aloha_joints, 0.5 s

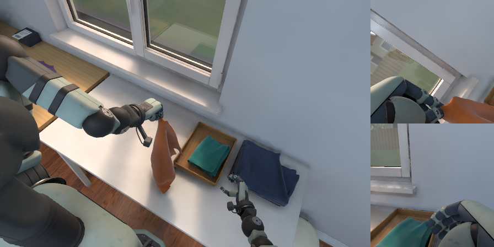R joints 104 72 25 112 -27 2 -45, 477 -241 208, 21 77 -61, 98 -14 15, 40, tips 12 13 104, 18 65 105, 3 65 105, -11 66 102. L joints 151 18 65 134 68 14 18, 453 66 452, 34 1 -94, -94 9 -34, 0, tips 15 -42 102, 19 -50 107, 4 -32 99, -10 -39 102. Torso joints 841. Base. Camera 88 -207 1028, 55 25 -80, 50 -87 7
[2.636, 0.312, 1.138, 2.333, 1.180, 0.244, 0.310, 0.00, 0.015, -0.042, 0.102, 0.019, -0.050, 0.107, 0.004, -0.032, 0.099, -0.010, -0.039, 0.102, 1.821, 1.259, 0.433, 1.959, -0.473, 0.035, -0.794, 0.50, 0.012, 0.013, 0.104, 0.018, 0.065, 0.105, 0.003, 0.065, 0.105, -0.011, 0.066, 0.102, 0.841, 0.000, 0.000, 0.000]

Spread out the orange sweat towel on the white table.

[2.637, 0.312, 1.139, 2.334, 1.180, 0.243, 0.311, 0.00, 0.019, -0.074, 0.077, 0.015, -0.016, 0.089, 0.005, -0.031, 0.098, -0.010, -0.039, 0.102, 1.501, 1.011, 0.578, 2.032, -0.809, 0.333, -0.710, 0.50, 0.012, 0.013, 0.104, 0.018, 0.065, 0.105, 0.003, 0.066, 0.105, -0.011, 0.066, 0.102, 0.841, 0.000, 0.000, 0.000]
